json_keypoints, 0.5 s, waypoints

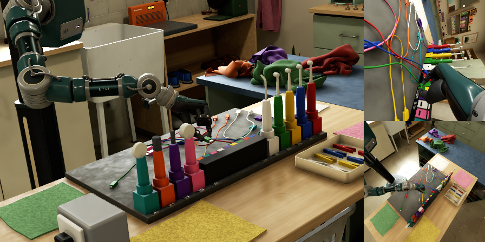R 684 -200 90, 51 -27 -82, 54 84 7, 4, tips 15 34 124, 16 59 125, 7 45 63, -10 43 56, -22 42 51. Base. Camera 1320 -1635 710, -42 84 -34, 91 41 -8
{"arm": {"points": [623.1, -167.9, 188.6, 678.1, -209.6, 89.7, 690.8, -189.8, 91.2], "thumb": [15.0, 33.5, 123.7], "index": [15.7, 59.2, 124.9], "middle": [6.8, 44.9, 62.9], "ring": [-10.0, 43.4, 55.7], "little": [-21.8, 42.1, 51.1]}, "base": [0.0, 0.0, 0.000]}

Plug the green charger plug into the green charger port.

{"arm": {"points": [669.9, -155.5, 161.7, 733.2, -184.8, 63.6, 741.3, -166.6, 65.4], "thumb": [17.9, 58.4, 113.3], "index": [20.7, 35.5, 114.6], "middle": [6.7, 45.0, 62.9], "ring": [-10.3, 42.9, 55.8], "little": [-21.3, 41.6, 52.0]}}
